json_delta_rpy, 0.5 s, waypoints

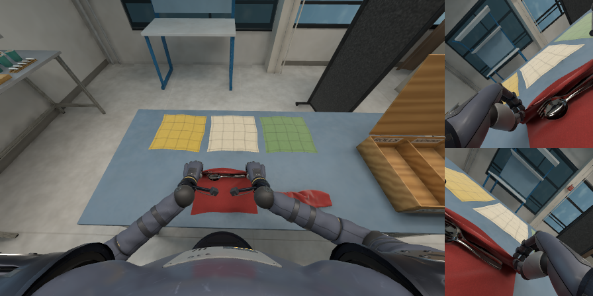R 446 -127 63, 35 1 -94, 94 1 35, 0, tips 16 43 122, 21 57 125, 4 55 124, -12 52 122, -28 54 109. L 449 108 63, 34 -1 -94, -94 5 -34, 0, tips 16 -43 123, 21 -56 125, 4 -56 124, -12 -52 122, -27 -53 110. Base. Head 0 54. Camera 123 0 716, 58 0 -81, 0 -100 0

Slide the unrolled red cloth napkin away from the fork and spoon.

{"right": {"position": {"x": -24.9, "y": -1.2, "z": -2.8}, "rotation": {"roll": 0.0, "pitch": -4.1, "yaw": 0.0}, "grip": 0.01, "thumb": {"thumb_x": 0.8, "thumb_y": 4.9, "thumb_z": -1.9}, "index": {"index_x": -0.5, "index_y": -4.6, "index_z": -1.5}, "middle": {"middle_x": 0.1, "middle_y": -0.9, "middle_z": -0.4}, "ring": {"ring_x": 0.0, "ring_y": -0.1, "ring_z": 0.0}, "little": {"little_x": 0.1, "little_y": 0.3, "little_z": 0.0}}, "left": {"position": {"x": -25.3, "y": 1.5, "z": -3.1}, "rotation": {"roll": -0.5, "pitch": -4.3, "yaw": 0.2}, "thumb": {"thumb_x": 0.1, "thumb_y": -5.2, "thumb_z": -1.8}, "index": {"index_x": -0.4, "index_y": 5.2, "index_z": -2.0}, "middle": {"middle_x": 0.1, "middle_y": 0.5, "middle_z": -0.4}, "ring": {"ring_x": 0.0, "ring_y": -0.1, "ring_z": 0.0}, "little": {"little_x": 0.1, "little_y": 0.0, "little_z": 0.0}}, "head": {"pan": -0.1, "tilt": 0.0}}
